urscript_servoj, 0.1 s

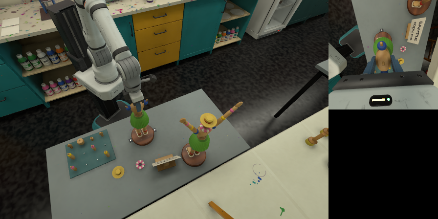R joints 17 9 117 0 54 99, 464 -124 1035, 1 0 -100, 89 -45 0, 42. Torso joints 487. Base. Camera 843 -414 1662, -35 46 -82, 79 61 1
servoj([0.2999, 0.1568, 2.0444, 0.0047, 0.9347, 1.7305])
rq_move(158)
set_torso([0.487])
set_base([0.000, 0.000, 0.0000])

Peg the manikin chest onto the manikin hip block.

rq_move(128)
set_base([0.000, 0.000, -0.0002])
